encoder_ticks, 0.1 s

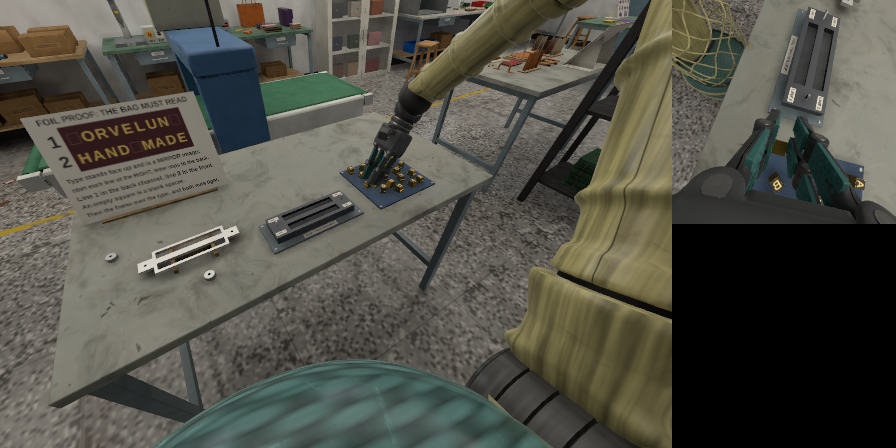R joints 151 28 -5 105 5 -55 -121, 668 -351 105, -9 48 -87, 98 20 0, 19. Torso joints 512. Base. Camera 125 -29 542, 65 -25 -72, -36 -93 0
3764,2370,1996,3241,2103,1418,672,19,512,0,0,2048

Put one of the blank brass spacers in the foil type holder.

3745,2330,2050,3256,2137,1451,705,0,511,0,0,2048
